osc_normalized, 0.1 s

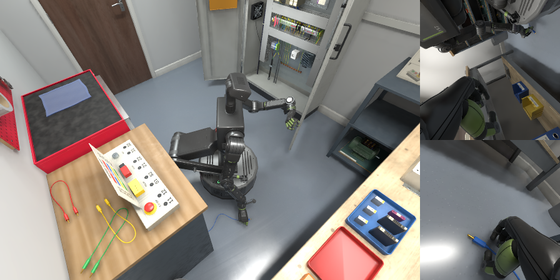R 134 -410 8, 5 2 -100, 12 -99 -1, 11, tips 17 28 107, 17 66 108, 6 44 74, -10 40 66, -21 39 59. L 506 71 593, 55 -78 -30, 82 57 1, 15, tips 17 -26 106, 17 -68 108, 6 -44 74, -10 -40 66, -22 -39 60. Base. Camera -15 -918 1724, -8 62 -78, 100 4 -7

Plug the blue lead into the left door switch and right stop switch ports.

[0.002, 0.007, -0.031, 0.000, 0.000, 0.000, 0.78, 0.000, -0.010, -0.006, 0.009, -0.008, -0.005, 0.000, 0.000, 0.000, 0.000, 0.000, 0.000, 0.000, 0.000, 0.000, 0.000, 0.000, 0.000, 0.000, 0.000, 0.000, 0.69, 0.000, 0.000, 0.000, 0.000, 0.000, 0.000, 0.000, 0.000, 0.000, 0.000, 0.000, 0.000, 0.000, 0.000, 0.000, 0.000, 0.000, 0.000]
